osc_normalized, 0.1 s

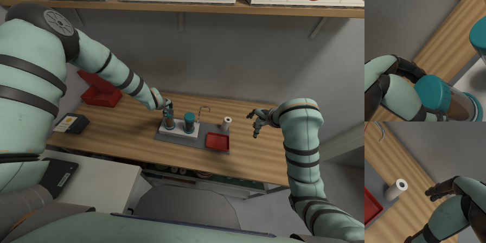R 414 -250 254, 0 0 -100, 100 0 0, 81, tips 13 -10 103, 18 89 104, 3 90 105. L 524 131 172, 0 -1 -100, -98 18 0, 50, tips 12 -8 105, 18 -69 105, 3 -70 105. Base. Head 6 50. Camera 88 7 667, 61 7 -79, 10 -99 0

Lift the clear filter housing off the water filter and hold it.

[0.000, 0.000, 0.000, 0.000, 0.000, 0.000, -1.00, 0.000, 0.000, 0.000, 0.000, 0.000, 0.000, 0.000, 0.000, 0.000, 0.002, 0.007, 0.001, 0.003, 0.001, 0.316, 0.14, 0.000, 0.000, 0.000, 0.000, 0.000, 0.000, 0.000, 0.000, 0.000, 0.000, 0.000, 0.000, 0.000, 0.000]
